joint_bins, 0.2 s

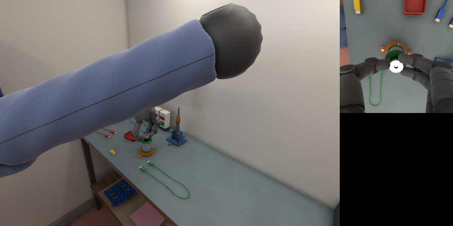R joints 30 117 -37 123 -73 16 168, 396 -701 870, 0 -1 -100, 55 -84 1, 17, tips 0 -24 158, 15 12 160, -15 19 160. Torso joints 514. Base. Camera -292 -547 1354, 83 -33 -45, -35 -94 4

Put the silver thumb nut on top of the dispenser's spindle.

122 133 127 129 136 129 118 4 128 125 130 128 130 129 128 131 129 128 128 128 128
